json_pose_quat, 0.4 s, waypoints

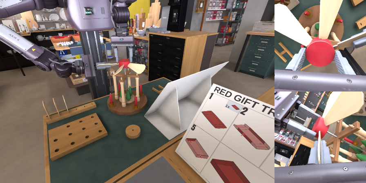R 379 -58 257, 12 99 -10, 56 -15 -82, 2. L 405 26 278, 0 0 -100, -62 -78 0, 63. Base. Camera 1029 -287 483, -73 46 -50, 54 84 -3
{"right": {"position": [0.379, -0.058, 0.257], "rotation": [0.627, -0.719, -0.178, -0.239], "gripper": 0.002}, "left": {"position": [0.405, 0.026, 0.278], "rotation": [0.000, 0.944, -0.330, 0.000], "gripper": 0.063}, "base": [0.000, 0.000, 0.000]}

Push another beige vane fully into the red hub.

{"right": {"position": [0.382, -0.048, 0.256], "gripper": 0.000}, "left": {"gripper": 0.053}}
